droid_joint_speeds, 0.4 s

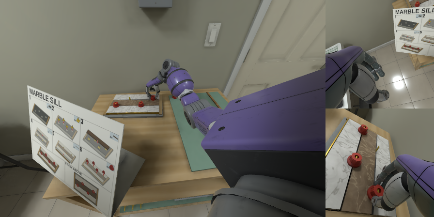R joints 70 36 12 63 47 -87 -46, 587 -461 47, -1 -1 -100, 91 41 -1, 21, tips 15 30 124, 24 66 125, 7 66 125, -10 40 66. L joints 150 28 -80 34 90 -115 -19, 558 292 435, -37 20 -91, -79 44 42, 30, tips 15 -24 125, 23 -69 125, 6 -69 125, -10 -40 66. Torso joints 392. Base. Head -49 41. Camera 154 -63 459, 50 -56 -66, -75 -66 0

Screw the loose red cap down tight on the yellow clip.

[-0.29, -0.34, 0.02, 0.77, -1.38, 0.03, 2.10, 0.98, 0.000, 0.020, -0.005, -0.001, -0.013, -0.004, -0.003, -0.012, -0.004, 0.000, 0.000, -0.011, 0.00, -0.01, 0.00, -0.01, 0.00, 0.00, 0.00, 0.69, 0.000, 0.000, 0.000, 0.000, 0.000, 0.000, 0.000, 0.000, 0.000, 0.000, 0.000, 0.000, -0.001, 0.000, 0.000, 0.000, 0.00, 0.00]
